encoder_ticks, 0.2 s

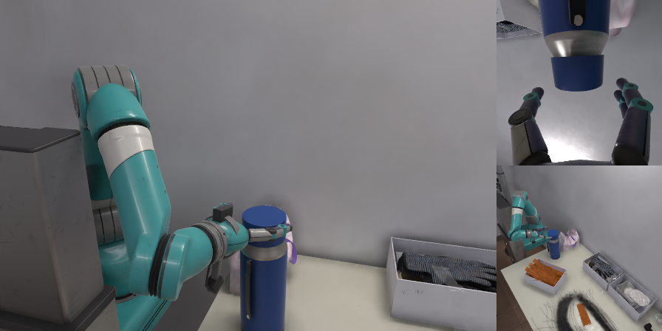R joints 134 22 114 17 125 84, 33 -310 250, 95 -26 -19, 26 96 0, 100, tips 0 -58 122, 10 56 123, -10 56 123. Torso joints 438. Camera -531 -458 566, 90 26 -35, 27 -96 0
3571,2304,3347,2244,3472,3002,100,0,-58,122,10,56,123,-10,56,123,438

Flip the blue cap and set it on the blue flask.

3588,2253,3284,2188,3473,3082,100,0,-58,122,10,57,123,-10,57,123,438
